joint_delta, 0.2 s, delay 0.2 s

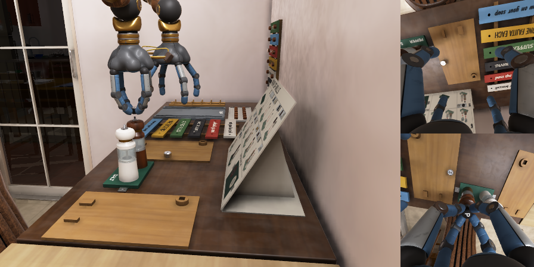R joints 18 77 -112 101 72 -71 -149, 565 46 199, 0 0 -100, -54 -84 0, 19, tips 0 -20 179, 20 0 178, 0 19 179, -19 0 178. L joints 50 80 -114 102 74 -69 2, 638 255 201, 0 0 -100, -58 82 0, 172, tips 0 96 179, 96 0 179, 0 -96 179, -94 0 179. Torso joints 563. Base. Camera 863 -802 390, -11 95 -30, 99 11 -1

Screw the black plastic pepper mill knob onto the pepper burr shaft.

R498507490500503515394485t500516492i480500489m500477487r522501487 L499497498498497501501476t500490500i482500500m500516500r519500500 B500500500
